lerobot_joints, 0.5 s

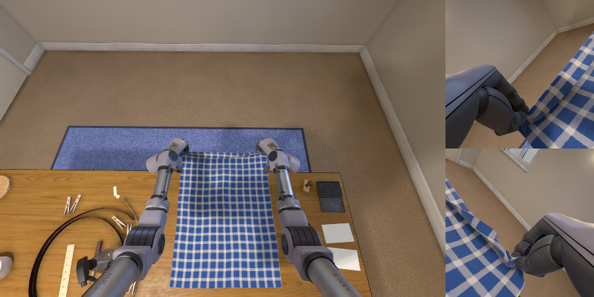R joints 20 0 58 36 -34 -48, 601 -192 34, 23 11 -97, 87 41 25, 0, tips 9 46 123, 21 53 125, 5 55 128, -11 47 122, -28 48 110. L joints 19 -1 58 36 -34 -47, 601 190 34, 23 -11 -97, -88 41 -26, 0, tips 12 -39 123, 20 -48 125, 5 -51 127, -11 -47 121, -28 -49 110. Torso joints 720. Base. Head 0 66. Camera 220 0 910, 41 0 -91, 0 -100 0
{"right_j1.pos": 19.5, "right_j2.pos": -0.4, "right_j3.pos": 58.0, "right_j4.pos": 36.0, "right_j5.pos": -34.2, "right_j6.pos": -47.5, "right_grip.pos": 0, "right_thumb_x.pos": 9.5, "right_thumb_y.pos": 46.4, "right_thumb_z.pos": 122.7, "right_index_x.pos": 20.9, "right_index_y.pos": 52.8, "right_index_z.pos": 125.3, "right_middle_x.pos": 5.0, "right_middle_y.pos": 55.3, "right_middle_z.pos": 128.3, "right_ring_x.pos": -10.7, "right_ring_y.pos": 46.7, "right_ring_z.pos": 122.0, "right_little_x.pos": -28.2, "right_little_y.pos": 47.9, "right_little_z.pos": 109.6, "left_j1.pos": 19.4, "left_j2.pos": -0.6, "left_j3.pos": 58.1, "left_j4.pos": 35.8, "left_j5.pos": -33.7, "left_j6.pos": -47.2, "left_grip.pos": 0, "left_thumb_x.pos": 12.2, "left_thumb_y.pos": -39.4, "left_thumb_z.pos": 122.7, "left_index_x.pos": 20.5, "left_index_y.pos": -48.2, "left_index_z.pos": 124.9, "left_middle_x.pos": 5.0, "left_middle_y.pos": -50.7, "left_middle_z.pos": 126.9, "left_ring_x.pos": -10.7, "left_ring_y.pos": -46.9, "left_ring_z.pos": 121.2, "left_little_x.pos": -28.4, "left_little_y.pos": -48.7, "left_little_z.pos": 109.6, "t1.pos": 719.9, "forward.pos": 0.0, "left.pos": 0.0, "turn_left.pos": 0.0, "pan.pos": 0.1, "tilt.pos": 65.9}

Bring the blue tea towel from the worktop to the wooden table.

{"right_j1.pos": 20.6, "right_j2.pos": -0.2, "right_j3.pos": 55.7, "right_j4.pos": 37.4, "right_j5.pos": -33.2, "right_j6.pos": -49.0, "right_grip.pos": 0, "right_thumb_x.pos": 20.4, "right_thumb_y.pos": 80.5, "right_thumb_z.pos": 102.4, "right_index_x.pos": 18.9, "right_index_y.pos": 32.3, "right_index_z.pos": 115.1, "right_middle_x.pos": 5.0, "right_middle_y.pos": 38.4, "right_middle_z.pos": 119.1, "right_ring_x.pos": -10.3, "right_ring_y.pos": 46.7, "right_ring_z.pos": 122.0, "right_little_x.pos": -28.3, "right_little_y.pos": 47.9, "right_little_z.pos": 109.6, "left_j1.pos": 20.5, "left_j2.pos": -0.5, "left_j3.pos": 55.9, "left_j4.pos": 36.9, "left_j5.pos": -32.7, "left_j6.pos": -48.5, "left_grip.pos": 0, "left_thumb_x.pos": 19.5, "left_thumb_y.pos": -72.6, "left_thumb_z.pos": 104.8, "left_index_x.pos": 18.4, "left_index_y.pos": -26.6, "left_index_z.pos": 113.7, "left_middle_x.pos": 5.0, "left_middle_y.pos": -35.6, "left_middle_z.pos": 118.6, "left_ring_x.pos": -10.3, "left_ring_y.pos": -46.7, "left_ring_z.pos": 121.1, "left_little_x.pos": -28.8, "left_little_y.pos": -49.4, "left_little_z.pos": 109.5, "t1.pos": 719.9, "forward.pos": -0.2, "left.pos": 0.0, "turn_left.pos": 0.0, "pan.pos": 0.1, "tilt.pos": 65.9}
